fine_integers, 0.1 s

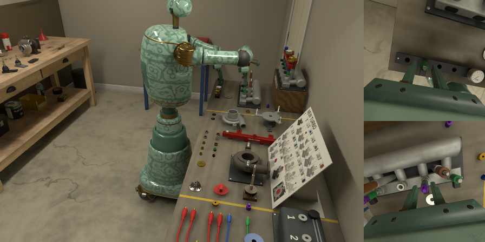R 532 -66 120, 12 -7 -99, -47 -88 1, 32. L 465 204 62, 23 -12 -97, -47 -88 0, 37. Base. Camera -371 -1675 851, 23 83 -50, 96 -27 0
53227,-6596,12039,30036,-7482,2035,3232,46503,20421,6199,29653,-7398,3848,3731,0,0,0

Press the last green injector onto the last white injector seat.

53224,-6602,12041,30034,-7493,2039,3232,46426,20408,4889,29652,-7397,3863,3731,-6,-19,-3
